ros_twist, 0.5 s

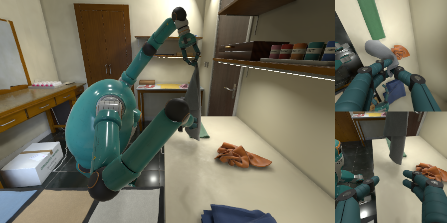R 377 -331 1058, 30 76 -58, 95 -32 7, 51, tips 0 -35 145, 12 34 146, -12 33 146. L 481 -97 1302, 37 -7 -93, 83 -44 36, 0, tips 0 4 145, 12 -5 147, -12 0 145. Base. Camera 215 -911 1347, 15 92 -36, 99 -15 1

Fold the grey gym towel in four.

right_twist: {linear: {x: 0.000, y: 0.000, z: -0.001}, angular: {x: 0.00, y: 0.00, z: 0.00}}
right_gripper: {position: 0.051}
right_thumb: {thumb_x: 0.000, thumb_y: 0.000, thumb_z: 0.000}
right_index: {index_x: 0.000, index_y: 0.000, index_z: 0.000}
right_middle: {middle_x: 0.000, middle_y: 0.000, middle_z: 0.000}
left_twist: {linear: {x: 0.000, y: 0.000, z: -0.002}, angular: {x: 0.00, y: 0.01, z: 0.00}}
left_gripper: {position: 0.000}
left_thumb: {thumb_x: 0.000, thumb_y: 0.000, thumb_z: 0.000}
left_index: {index_x: 0.000, index_y: 0.000, index_z: 0.000}
left_middle: {middle_x: 0.000, middle_y: 0.000, middle_z: 0.000}
cmd_vel: {linear: {x: 0.000, y: 0.000}, angular: {z: 0.000}}
